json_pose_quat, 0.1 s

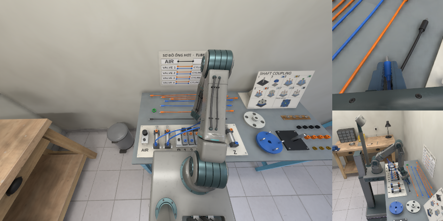R 473 -184 17, 39 -60 -70, -83 -55 1, 12. Base. Head 0 54. Camera -4 150 759, 58 0 -81, 0 -100 0
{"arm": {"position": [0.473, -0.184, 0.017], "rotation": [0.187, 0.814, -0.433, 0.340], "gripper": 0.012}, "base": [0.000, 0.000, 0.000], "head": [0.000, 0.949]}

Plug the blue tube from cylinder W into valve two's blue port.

{"arm": {"position": [0.474, -0.183, 0.029], "rotation": [0.187, 0.813, -0.434, 0.340], "gripper": 0.000}}
